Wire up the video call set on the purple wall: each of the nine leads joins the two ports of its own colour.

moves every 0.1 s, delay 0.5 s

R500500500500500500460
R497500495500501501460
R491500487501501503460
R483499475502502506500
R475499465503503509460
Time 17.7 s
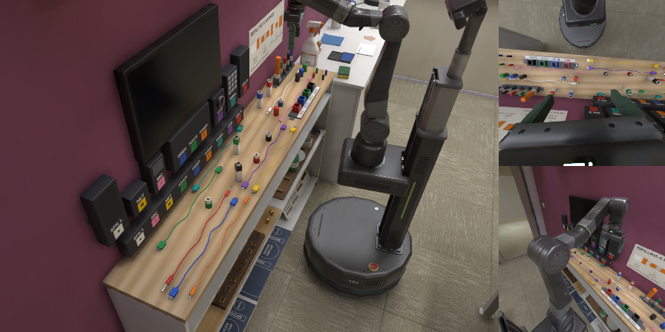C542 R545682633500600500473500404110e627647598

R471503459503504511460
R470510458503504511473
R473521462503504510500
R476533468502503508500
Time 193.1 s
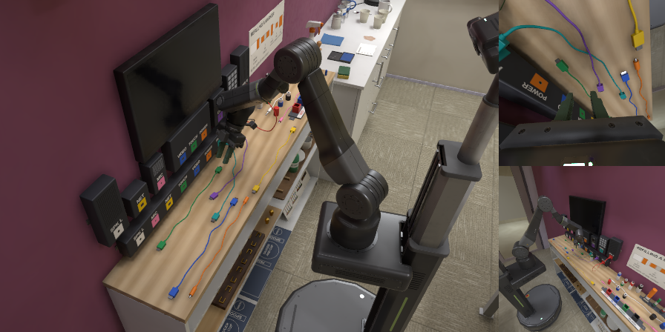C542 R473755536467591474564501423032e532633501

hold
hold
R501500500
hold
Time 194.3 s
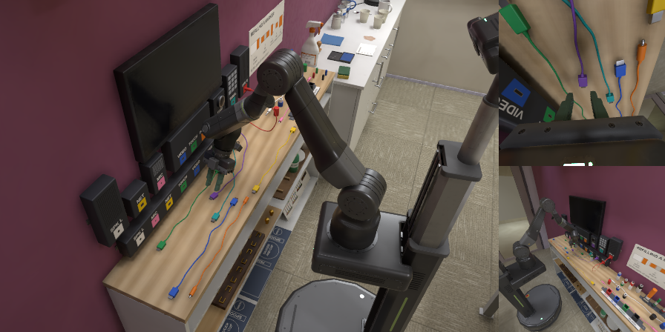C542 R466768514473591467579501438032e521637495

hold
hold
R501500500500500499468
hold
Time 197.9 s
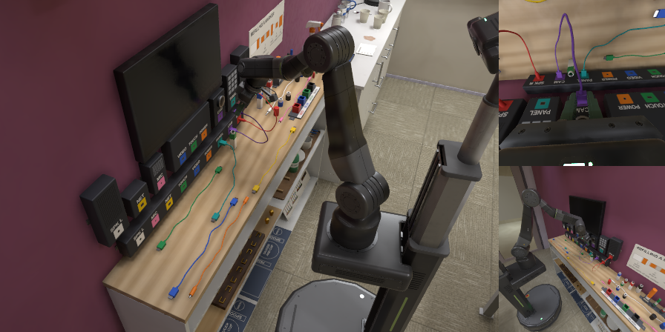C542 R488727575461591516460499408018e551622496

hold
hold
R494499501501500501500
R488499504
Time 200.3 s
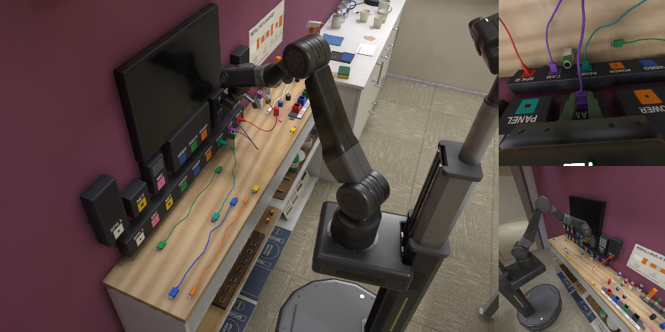C542 R475736581462591517458500409018e538631506

hold
R500499499
hold
R502497498
R505490497
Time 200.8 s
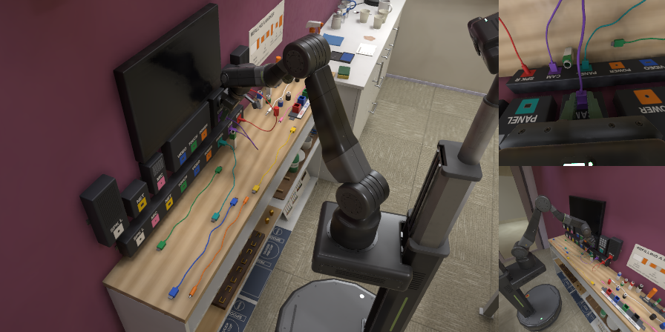C542 R475736581461591518458500409018e539631506

R508481494500499500500
R513474486500496500500
R515474477501493500503
R512488468501488500500
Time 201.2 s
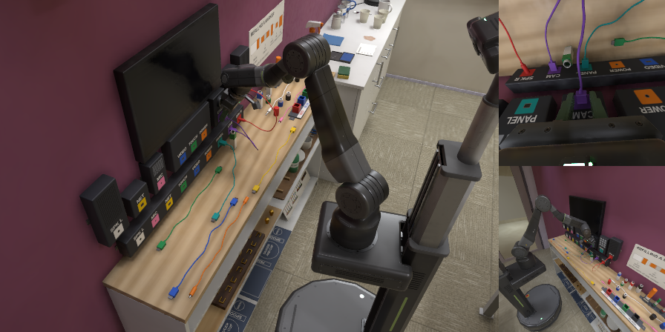C542 R475736581460590518458500409028e539631505

R506504463500483499500
R501513462500481499500
R498515463500482500500
R496514464500482500500
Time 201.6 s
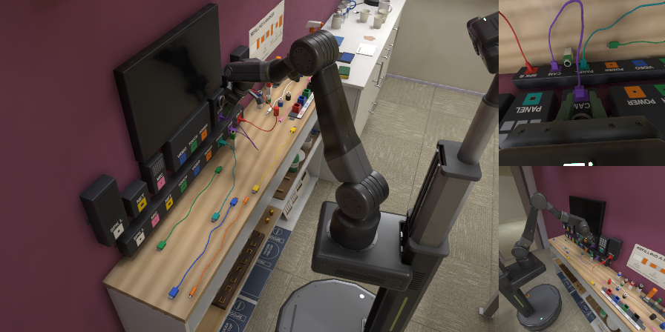C542 R478728578460590517461500408028e543627502

R495514466500482500500
R495515466500481500500
R495515466500481500500
R495514466500482500500
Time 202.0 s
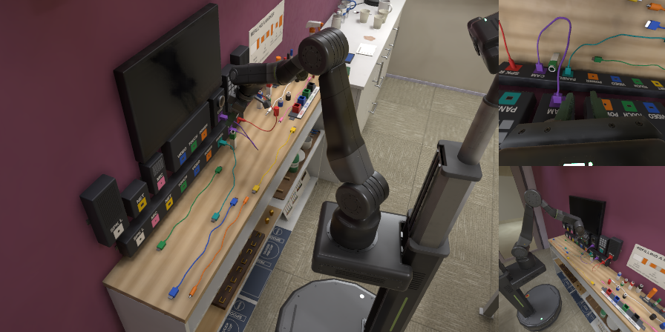C542 R480730563457590507485501401031e548623495

R495515466500482500500
R495515465500482500500
R495515466500482500500
R496515466500482500500
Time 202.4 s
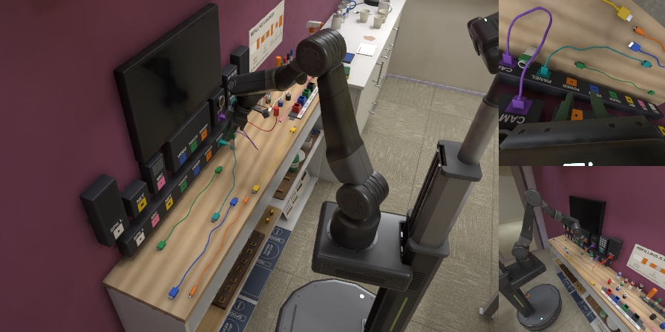C542 R478736548457590496512501401031e546622493

R496514467500482500500
R495514466500481500500
R496515466500481500500
R496515467500482500500
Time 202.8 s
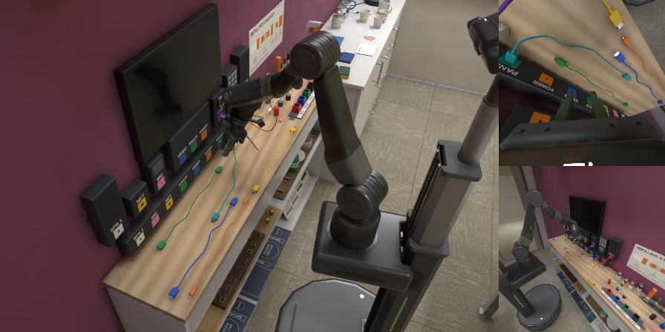C542 R476742536459590486535501406031e542624492

R496514467501482500500
R496515466501482500500
R496516465500482500500
R496519462500483500500
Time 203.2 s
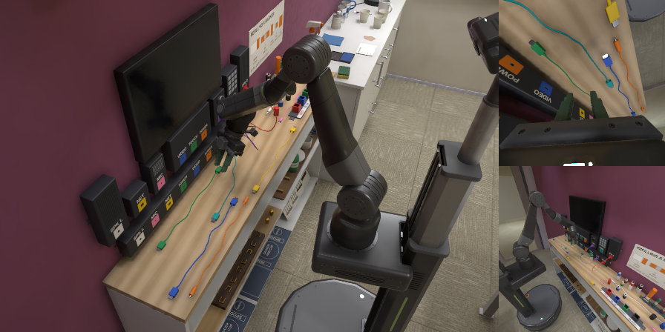C542 R473750519466590474562502422031e537625490

R496521461500485500500
R497519467500489500500
R499513476500493500500
R500506487
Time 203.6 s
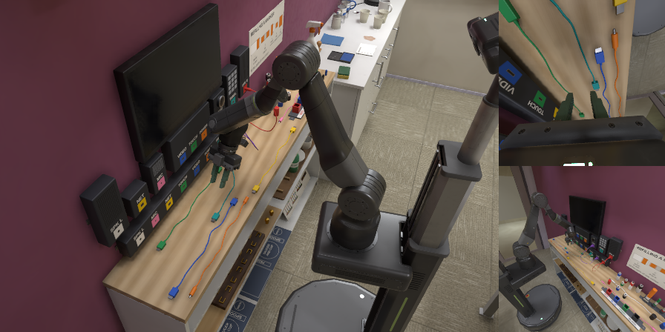C542 R471757505474591467581502441031e530628488

hold
hold
hold
hold
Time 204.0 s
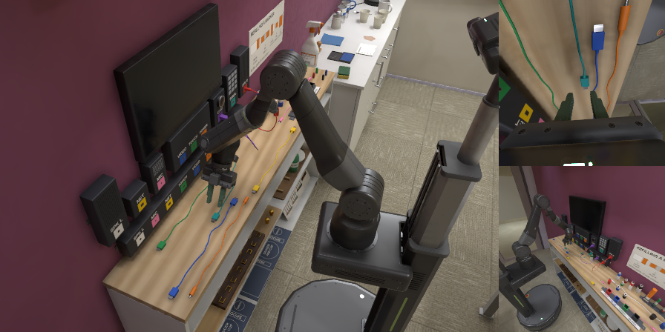C542 R469764492481591463590502457031e522632483

hold
R501500500
R501500501
hold
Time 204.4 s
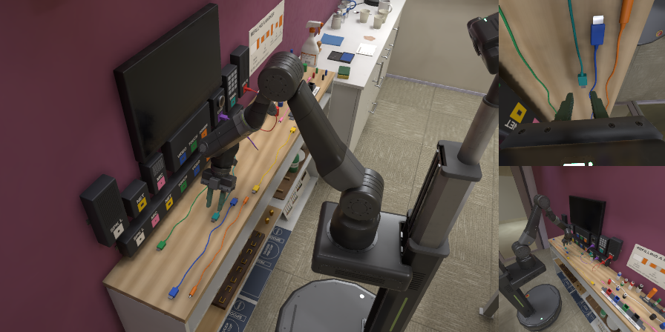C542 R469766488482591462591502460031e520633482

R501499500
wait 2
R502507499500499499500
R503515499499499499500
R503519500
R504519500500500499500
R503517499500500499500
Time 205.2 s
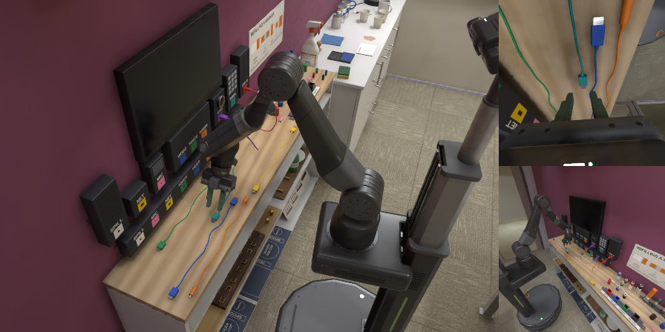C542 R469766489482591462591502460031e520633482

R501514499
R501508500
hold
hold
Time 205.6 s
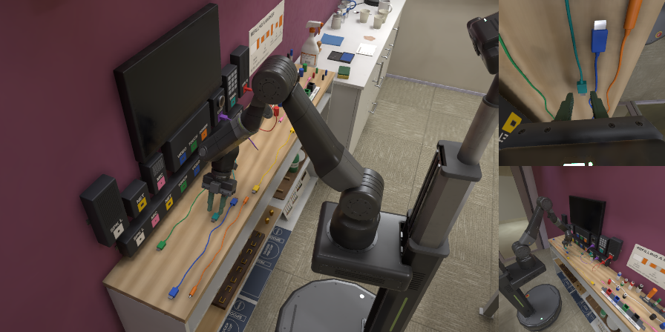C542 R470773489483591461592500460031e517636484

R500499500500500500468
hold
hold
hold
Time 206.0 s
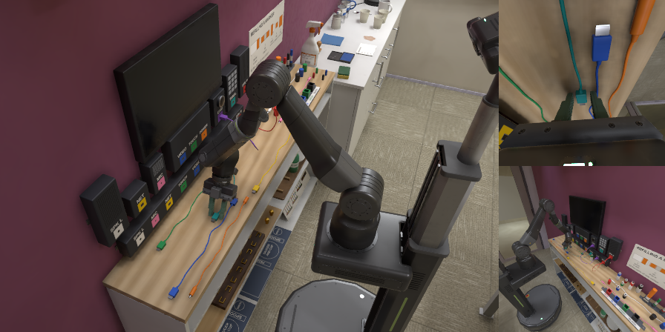C542 R470778489484591461592500460031e513640485

hold
hold
R501498499
R502489501
R502477503
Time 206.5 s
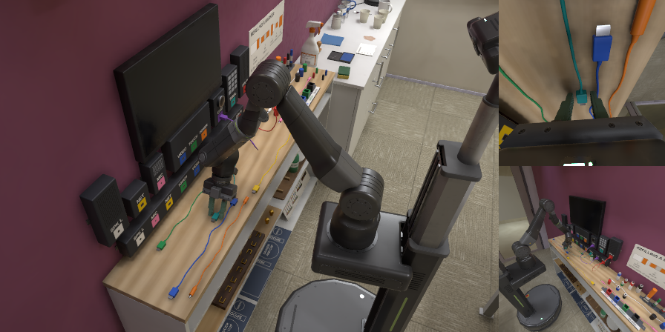C542 R470778489484591461592499460031e513640485

R503463505500502500500
R504453508500505500500
R505449512500511500500
R505451516500516500500
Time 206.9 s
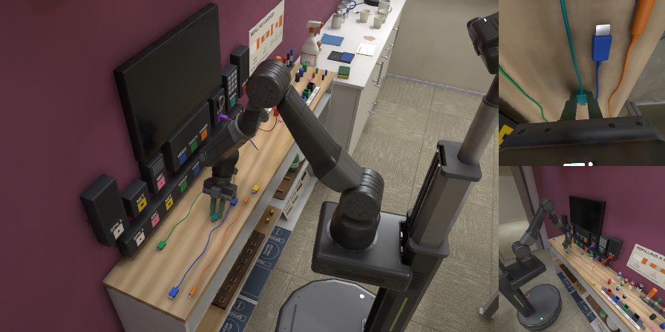C542 R470777489484591461592499460018e513640485

R506454520500518500500
R507457522500519500500
R509461525500519500500
R510464528500519500500
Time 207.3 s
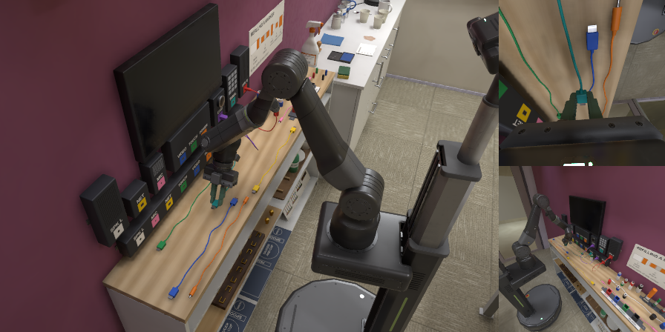C542 R471760492482591462589500455018e523631483

R511466531500519500500
R512467533500519500500
R512468534501519500500
R512469535501519500500
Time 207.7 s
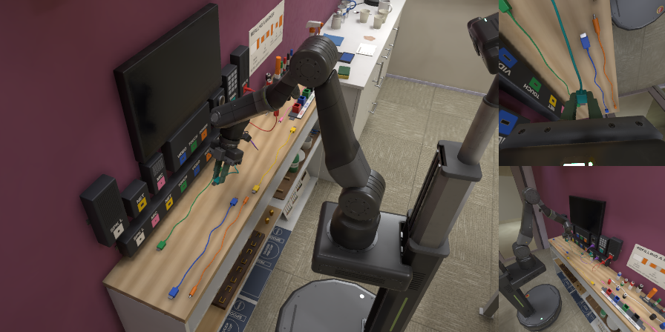C542 R474741501472591469574500433018e540621480

R514472539500519500500
R517476544500519500500
R519482549500518500500
R520488552501516500500
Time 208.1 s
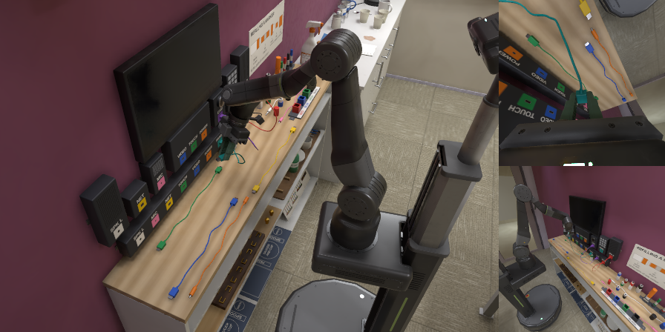C542 R478727515464591478552499414018e553616478

R520493553501515500500
R520495553501514500500
R521495553500514500500
R521495553500514500500
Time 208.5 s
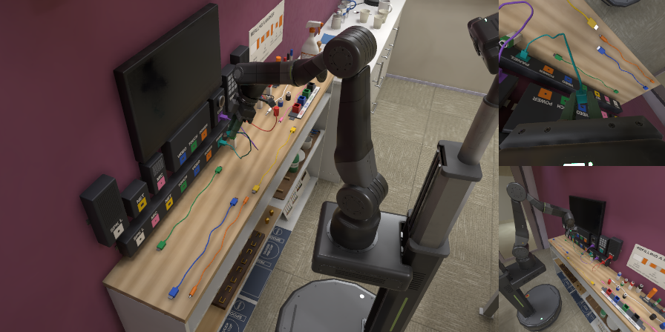C542 R485715532459591489526499403018e560614478

R521495553501514500500
R521496553501514500500
R518501553501514500500
R513508552500514500500
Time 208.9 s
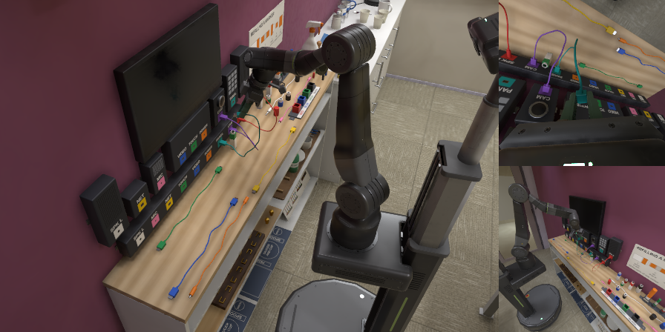C542 R493712556458591498504500400018e561615484

R502522545500514500500
R492535537501514500500
R485541527501511500500
R484539519501509500500
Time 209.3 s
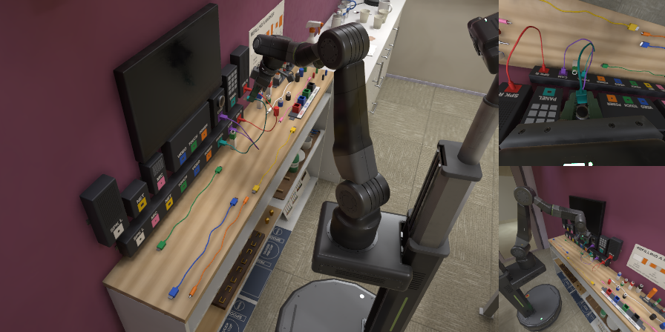C542 R502711579458591507483500401018e560619495

R487532511
R491524505501502500500
R496513501
hold
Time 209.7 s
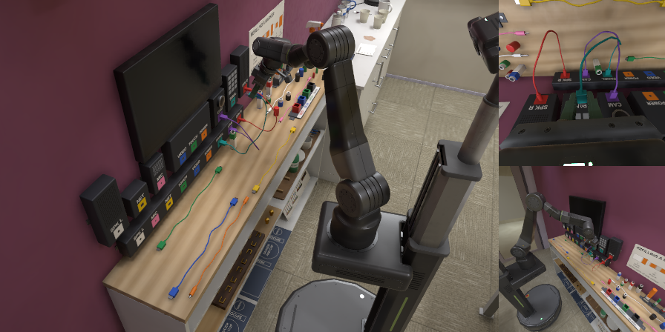C542 R503720597460591514465499406018e555626509

hold
hold
hold
hold
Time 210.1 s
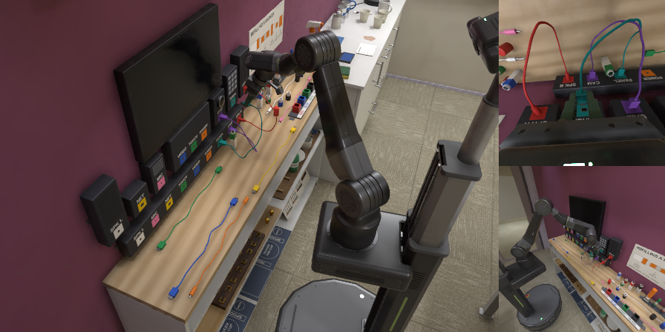C542 R497735603462591518458500409018e548633517

R500499498
hold
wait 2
R495499501500500501500
R490499504
